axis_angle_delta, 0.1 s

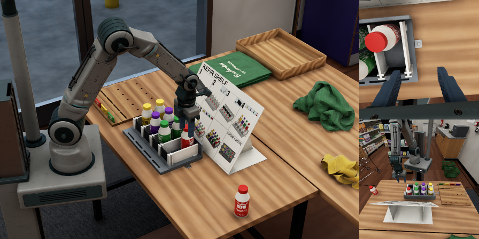R 494 67 173, 0 0 -100, 35 -94 0, 53. Base. Camera 150 -1624 1438, 15 80 -58, 98 -19 0

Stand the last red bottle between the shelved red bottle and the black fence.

position: 2.5 -5.0 -0.5; rotation: -0.88 -0.32 -0.35 0.1; gripper: 5.7
base: 0.0 0.0 0.0
